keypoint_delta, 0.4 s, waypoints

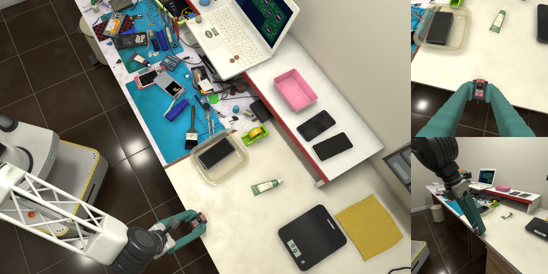R -26 1131 94, 33 91 24, 59 0 -81, 34. Camera 1179, 1 93 36, 100 -1 0

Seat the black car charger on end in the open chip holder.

R455423468508494506508494505
